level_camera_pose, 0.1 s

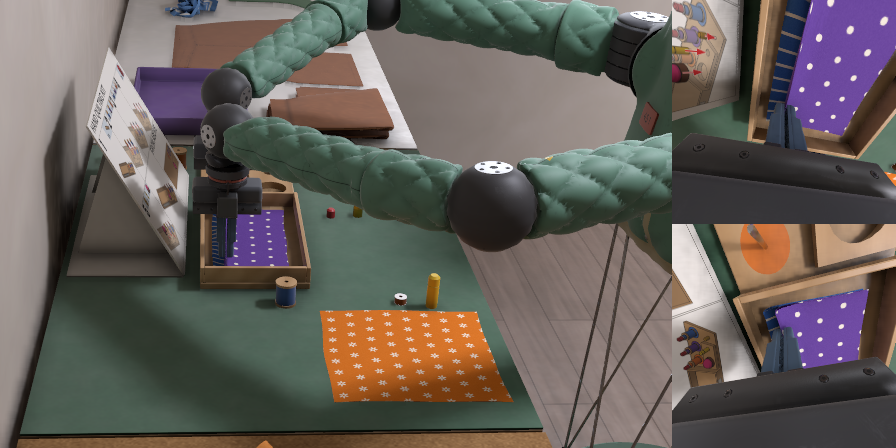R -153 846 1853, 0 100 1, 99 0 11, 2. L -133 844 1664, 0 100 0, 99 0 11, 2. Camera 891, 3 43 90, 100 -6 0
R462711713500600501599500511002 L467711666500600500599500511002

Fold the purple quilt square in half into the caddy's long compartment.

R460713713499600500599500511000 L465713666500600500599501511000
